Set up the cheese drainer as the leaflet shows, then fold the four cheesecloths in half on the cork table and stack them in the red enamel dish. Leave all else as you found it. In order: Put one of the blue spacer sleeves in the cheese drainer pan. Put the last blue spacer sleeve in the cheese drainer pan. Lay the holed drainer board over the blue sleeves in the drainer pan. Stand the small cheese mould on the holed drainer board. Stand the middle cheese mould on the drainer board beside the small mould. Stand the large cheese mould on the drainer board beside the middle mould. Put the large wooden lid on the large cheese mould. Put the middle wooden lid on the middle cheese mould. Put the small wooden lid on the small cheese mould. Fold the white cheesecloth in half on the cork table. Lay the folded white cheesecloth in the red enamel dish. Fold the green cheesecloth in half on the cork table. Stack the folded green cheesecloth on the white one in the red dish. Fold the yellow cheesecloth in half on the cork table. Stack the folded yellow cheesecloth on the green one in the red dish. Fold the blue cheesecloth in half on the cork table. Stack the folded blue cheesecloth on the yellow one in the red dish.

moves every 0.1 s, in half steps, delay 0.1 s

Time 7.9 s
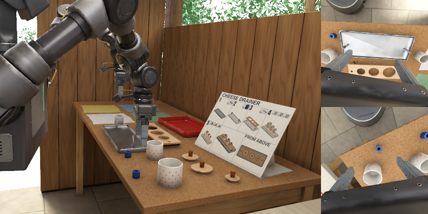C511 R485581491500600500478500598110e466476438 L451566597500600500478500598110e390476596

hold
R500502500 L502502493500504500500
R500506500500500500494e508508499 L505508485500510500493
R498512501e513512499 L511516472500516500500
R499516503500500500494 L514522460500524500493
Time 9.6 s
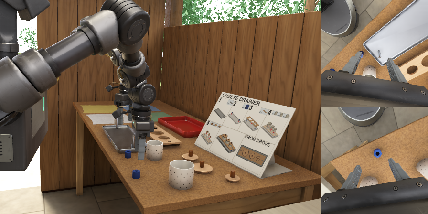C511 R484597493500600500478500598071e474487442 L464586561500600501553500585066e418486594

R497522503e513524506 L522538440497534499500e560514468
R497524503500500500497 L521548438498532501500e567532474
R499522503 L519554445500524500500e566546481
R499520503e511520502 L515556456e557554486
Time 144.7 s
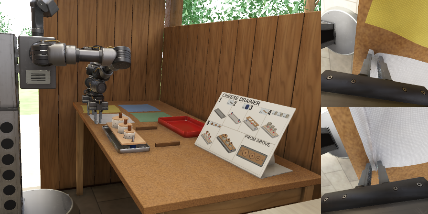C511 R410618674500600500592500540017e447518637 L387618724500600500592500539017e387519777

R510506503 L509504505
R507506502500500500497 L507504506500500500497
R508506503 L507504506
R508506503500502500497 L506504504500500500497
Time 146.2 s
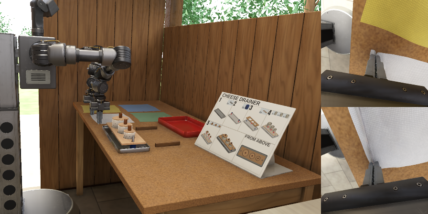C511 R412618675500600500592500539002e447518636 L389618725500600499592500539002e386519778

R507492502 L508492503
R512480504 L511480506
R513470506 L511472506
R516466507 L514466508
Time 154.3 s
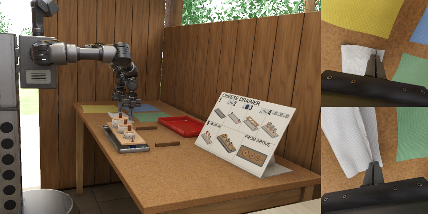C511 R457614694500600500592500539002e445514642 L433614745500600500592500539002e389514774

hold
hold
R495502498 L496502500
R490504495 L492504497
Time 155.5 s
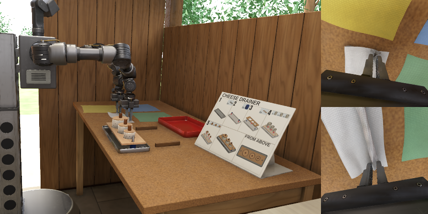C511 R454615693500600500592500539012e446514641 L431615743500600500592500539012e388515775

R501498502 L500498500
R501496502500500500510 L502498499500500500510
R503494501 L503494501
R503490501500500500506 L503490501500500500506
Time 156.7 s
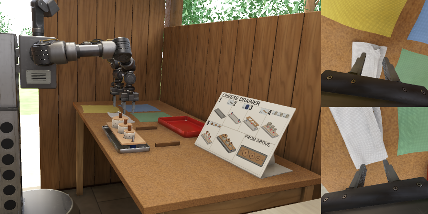C511 R452603693500600501592500539044e446506638 L429603743500600500592500539044e386506777

R466460485 L466460485e487470511
R466470485 L466472485
R470480488500498500500 L470482488
R477488490 L477488490
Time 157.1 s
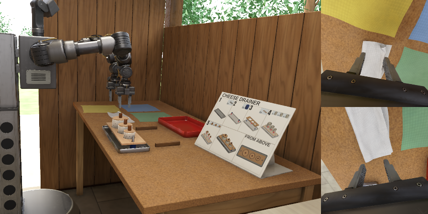C511 R446595690500600500592500539047e446500634 L423595740500600500592500539047e383500779

R487494494500500500500 L487494494
L495498498
hold
hold
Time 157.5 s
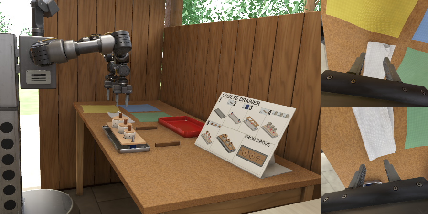C511 R443593688500600500592500539047e446498633 L420593739500600500592500539047e383499780

hold
hold
L499500498
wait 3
L499506498500500500494
L499512498500500500485
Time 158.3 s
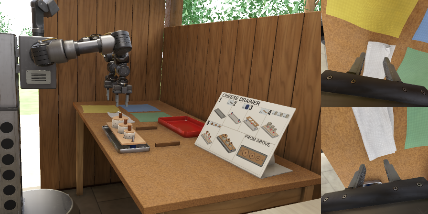C511 R443593688500600500592500539047e446498633 L420593739500600500592500539047e383499780

L501522497
L501528497500500500488
L501536497
L503538497500500500489
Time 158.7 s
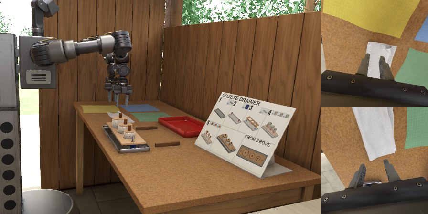C511 R443593688500600500592500539047e446498633 L420597738500600500592500539020e384502780

L503540497
L503538497500500500493
L501538497
L502540499
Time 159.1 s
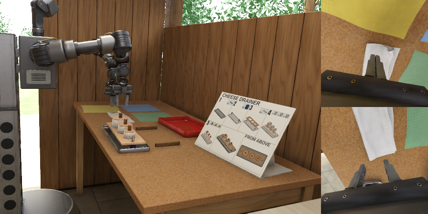C511 R443593688500600500592500539047e446498633 L421605738500600500592501539000e385508779

L502540499
L505538502e506520493
L515530505
L523522510
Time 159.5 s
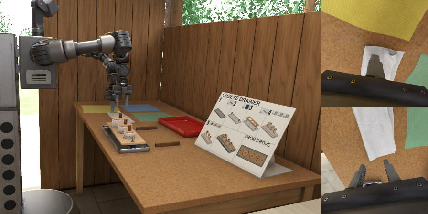C511 R443593688500600500592500539047e446498633 L421613738500600500592501539000e387513777

L531512514
L534504517
L536500516
L536500516
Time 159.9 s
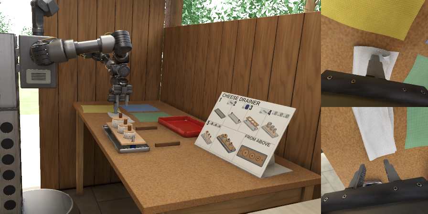C511 R443593688500600500592500539047e446498633 L427616740500600500592501539000e388515775

L538498515
L538498515
L536498514
L536498516
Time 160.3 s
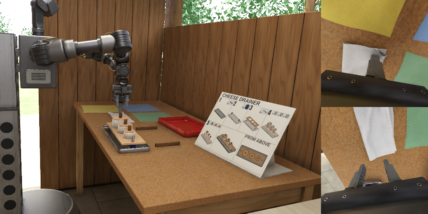C511 R443593688500600500592500539047e446498633 L435616743499600500592501539000e390516772

L533490513
L526480511
L519468510
L511464506502500499510
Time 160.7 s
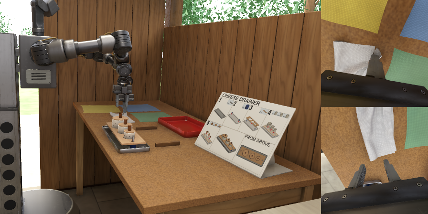C511 R443593688500600500592500539047e446498633 L441615746499600500592501539000e391516768

L500462500501500497508
L487466494500500500512
L477470492
L472476489500500500513e489476517
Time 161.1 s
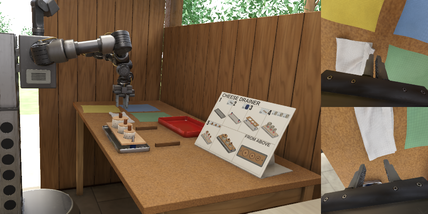C511 R443593688500600500592500539047e446498633 L442607746500600500592500539006e391511769

L470478488e486474520
L467480487500500500507
L467478487
L467478487498500501507
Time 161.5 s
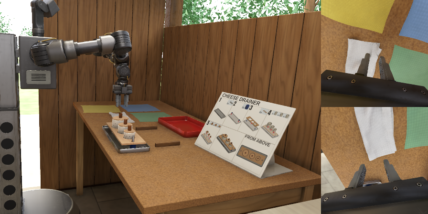C511 R443593688500600500592500539047e446498633 L436603744501600500592499539026e388506773

L467478487
L468480489501500502505
L472482489
L477484492
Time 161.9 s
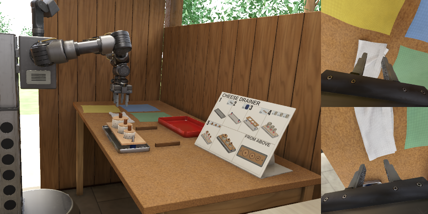C511 R443593688500600500592500539047e446498633 L429598742500600500592500539038e386503777

L483488494
L487492494
L492496497
L497498499500500500503
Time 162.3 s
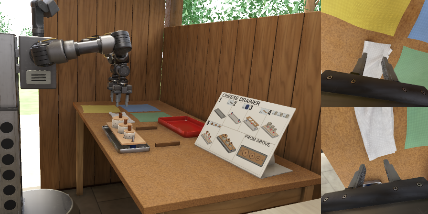C511 R443593688500600500592500539047e446498633 L425596740500600500592500539038e385501778

hold
L500500500
hold
hold
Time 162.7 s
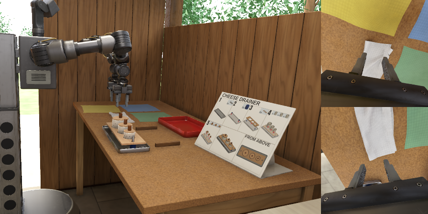C511 R443593688500600500592500539047e446498633 L425595740500600500592500539041e384501778

hold
R497506499 L497506499
R495514498500500500497 L497512497500500500508
R492524497 L494520496
R490530497 L491526495500500500515
R488536496 L489532494
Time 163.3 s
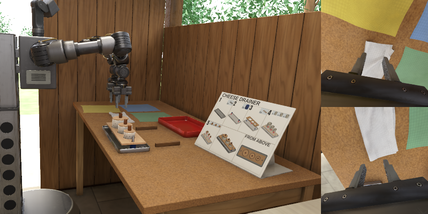C511 R442595688500600500592500539046e446500633 L424597740500600500592500539042e385503778

R488540496 L488536492500500500506
R488540496 L491536493e504518499
R490542495 L491538493
R492542497e502524506 L492538497
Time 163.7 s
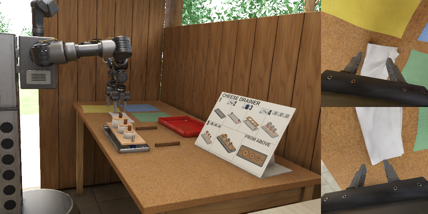C511 R440604687500600500592500539044e447506634 L422605738500600500592500539062e386507778

R495542498 L494538496
R497536499 L497534499
R497532499 L498528501500500500503
R500522500 L500520500
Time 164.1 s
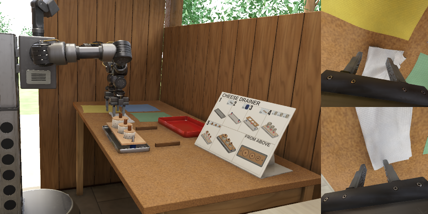C511 R438612687500600500592500539044e447511635 L421612737500600500592500539062e387512777

R500516500 L500516500
R500512500 L500512500
R498512501 L500510500
R500510500 L500510500
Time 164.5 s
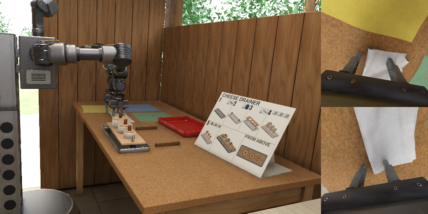C511 R438616687500600500592500539044e447514636 L421616738500600500592500539065e387515777

R500508500 L500508500
L500504500
hold
hold
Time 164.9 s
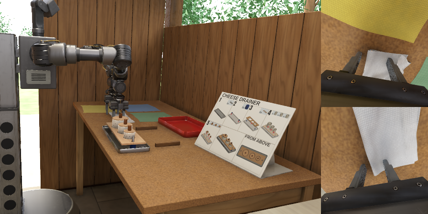C511 R438618687500600500592500539044e447516636 L421618738500600500592500539065e387516777

R500502500500500500495 L499502498500500500493
R503502501500500500491 L497502499500500500487
hold
R503500501500500500496 L497500499498500501485
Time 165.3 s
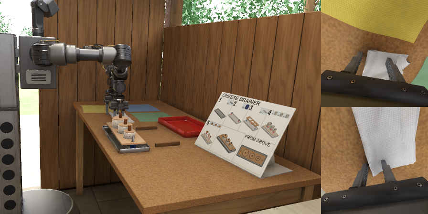C511 R439618687500600500592500539035e447516636 L421618737500600501592500539054e387517777

hold
R503500501500500500496 L497502499500500500492
R504500500
R504500500500500500496 L497500499500500500495
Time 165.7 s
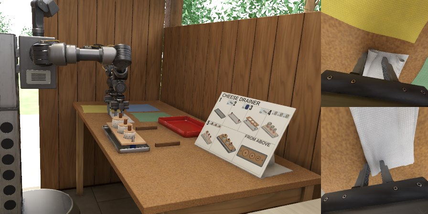C511 R439618687501600500592500539027e447516636 L421618737500600500592500539039e387517777

R503502501 L497500499
R503502501500500500496 L497502499498500501493
R503500501
R503500501501500502496 L497500499500500500494
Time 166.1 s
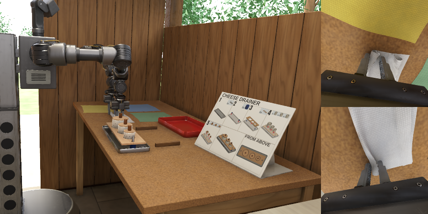C511 R440618687501600500592499539019e447516636 L420618737500600500592500539027e387517777

R503500503
R505502502500500500496 L497502499500500500494
hold
R503500501500500500497 L498500501500500500494
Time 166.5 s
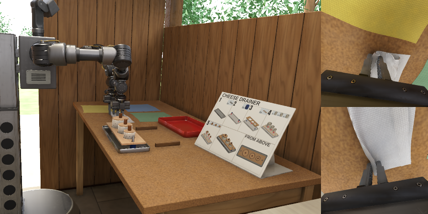C511 R441618688500600500592500539012e447516636 L420618737501600500592500539015e387517777

hold
R504502500500500500496 L500502500500500500496
R505502502
L497504499
